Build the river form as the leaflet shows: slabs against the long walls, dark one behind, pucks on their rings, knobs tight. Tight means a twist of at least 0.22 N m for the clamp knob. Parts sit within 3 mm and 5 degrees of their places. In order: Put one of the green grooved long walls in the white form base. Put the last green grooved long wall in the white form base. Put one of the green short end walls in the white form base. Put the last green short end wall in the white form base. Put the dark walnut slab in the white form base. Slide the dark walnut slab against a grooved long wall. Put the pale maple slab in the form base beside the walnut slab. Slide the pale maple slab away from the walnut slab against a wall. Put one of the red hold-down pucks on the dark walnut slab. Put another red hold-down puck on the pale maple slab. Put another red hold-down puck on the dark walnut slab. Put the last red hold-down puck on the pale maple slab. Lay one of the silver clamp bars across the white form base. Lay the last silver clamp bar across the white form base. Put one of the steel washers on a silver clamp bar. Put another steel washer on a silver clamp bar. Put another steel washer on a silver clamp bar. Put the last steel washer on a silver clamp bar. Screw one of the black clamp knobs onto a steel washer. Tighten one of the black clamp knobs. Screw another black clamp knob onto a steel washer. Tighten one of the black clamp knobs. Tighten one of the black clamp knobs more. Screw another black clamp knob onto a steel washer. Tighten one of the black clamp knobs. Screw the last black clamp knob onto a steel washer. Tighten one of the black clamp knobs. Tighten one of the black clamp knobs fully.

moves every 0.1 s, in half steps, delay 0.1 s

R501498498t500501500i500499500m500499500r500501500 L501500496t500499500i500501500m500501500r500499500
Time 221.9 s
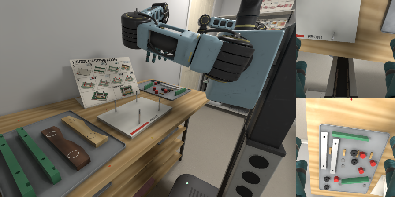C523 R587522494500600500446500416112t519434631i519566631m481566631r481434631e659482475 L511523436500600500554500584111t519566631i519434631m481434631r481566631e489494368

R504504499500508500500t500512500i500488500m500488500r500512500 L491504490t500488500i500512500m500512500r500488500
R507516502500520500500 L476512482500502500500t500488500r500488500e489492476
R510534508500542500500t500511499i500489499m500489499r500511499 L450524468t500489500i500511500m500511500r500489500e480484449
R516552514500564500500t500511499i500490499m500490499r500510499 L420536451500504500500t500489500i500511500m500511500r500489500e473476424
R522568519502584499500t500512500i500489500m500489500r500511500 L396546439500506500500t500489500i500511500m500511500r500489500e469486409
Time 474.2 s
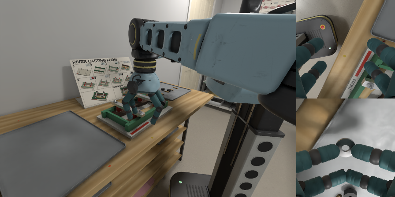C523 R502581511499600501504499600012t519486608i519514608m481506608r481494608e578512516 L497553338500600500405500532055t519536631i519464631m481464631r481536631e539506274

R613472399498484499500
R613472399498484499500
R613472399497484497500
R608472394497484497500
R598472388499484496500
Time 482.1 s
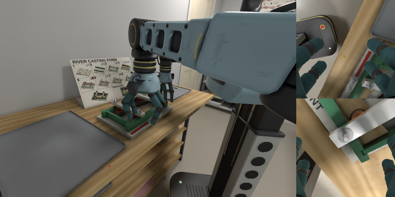C523 R522570420500600500464500593112t519434631i519565631m481565631r481435632e539508494 L497554338500600500405500532055t519536631i519464631m481464631r481536631e539506274

R501492504
R500478506500496500500
R498470521500484500500t500512500i500488500m500489500r500511500
R492470546500466500500m500488500
R486478576500442500500t500510499i500490499m500490499r500510499
R480488603500422500500t500510499i500491499m500491499r500509499e578496564
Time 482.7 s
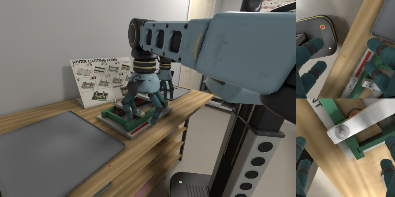C523 R521565424500600500454500589095t519445632i519556632m481556632r481444632e543507499 L497554338500600500405500532055t519536631i519464631m481464631r481536631e539506274

R477496622500408500500t500511499i500490499m500490499r500510499
R476498631502402501500t500512500i500489500m500489500r500511500
R478498632502400501500t500513500i500488500m500488500r500512500
R486500632502400501500t500513500i500488500m500488500r500512500
R495500619502408499500t500505500i500488500m500488500r500512500
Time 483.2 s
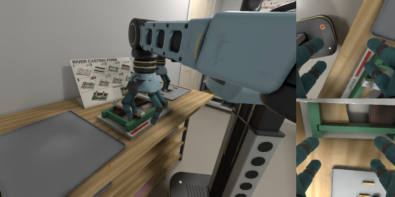C523 R516564448500600499411500545062t519462631i519541631m481541631r481459631e562508511 L497554338500600500405500532055t519536631i519464631m481464631r481536631e539506274

R505500600502422499500t500505500i500495500m500495500r500505500
R511502586502432499500i500495500m500495500r500505500
R517506586502430501500t500503500i500496500m500496500r500504500
R524512597502422501500t500506499i500490498m500490498r500510498
R529520612502412501500t500502500i500497500m500497500r500503500
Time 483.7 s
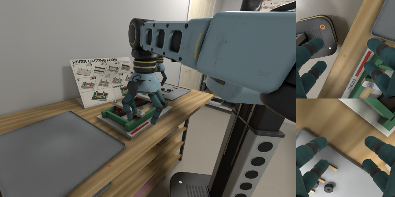C523 R517565467500600499400500493045t519470631i519531631m481531631r481469631e579510516 L497554338500600500405500532055t519536631i519464631m481464631r481536631e539506274

R531528622502404499500t500499500i500501500m500501500r500499500
R532536626502400499500t500497501
R531540628502398499500
R531542628502398499500
R531542628502398499500
